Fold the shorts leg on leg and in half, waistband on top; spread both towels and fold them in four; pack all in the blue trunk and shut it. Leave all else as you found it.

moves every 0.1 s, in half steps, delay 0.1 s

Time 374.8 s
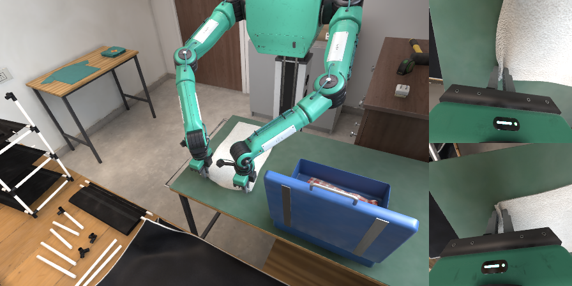C540 R465714449503600506549493587005e455613526 L506713425503600506546493589005e585622452

R504504507 L505506509
hold
hold
R503504506500500500490 L505504509501502499490
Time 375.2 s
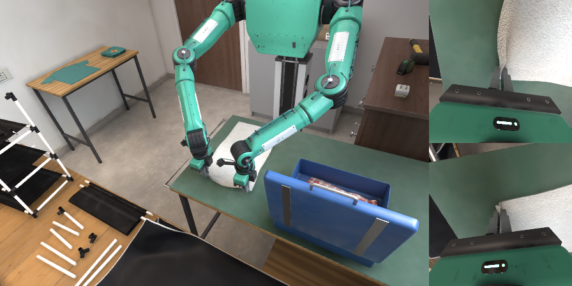C540 R465714450503600506549493587005e454613527 L506713425502600505545494589005e586622451

hold
hold
hold
R504498507 L504500504
R504492507 L505494506500500500500
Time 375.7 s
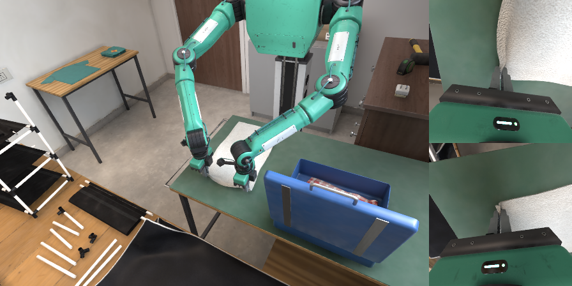C540 R465714450503600506549494587004e453613527 L506713425503600506546494588004e586622451

R502484509 L505484509
R502476509499500501500 L505476509499500501500
R507470510497500503500 L504470510496500501500
R506468513497500503500 L507468510496500501500
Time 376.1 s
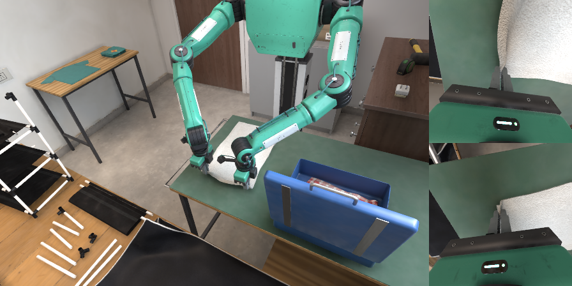C540 R466711451502600505549494587004e451610528 L507710427502600505546495588004e589620450

R506464516497500503500 L509464516497500503500
R510460520497498503500 L510460520497500503500
R513456523496500504500 L513458523496500501500
R517456528496500504500 L514456528496500501500
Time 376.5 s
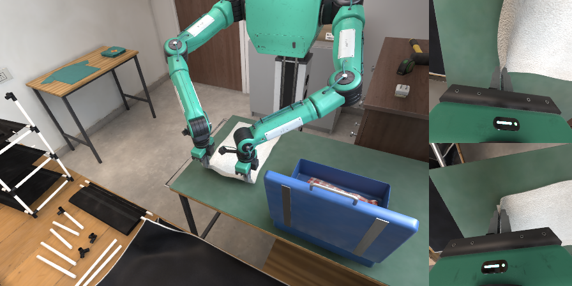C540 R468703455500600503549498587004e445604531 L509702430501600502546498589004e595617446

R517458531497500503500 L515458532497500503500e526476484
R517458533497500503500 L518458532494500503500
R518460535496500504500 L518460535494500503500
R518460535496500504500 L518462538497500503500
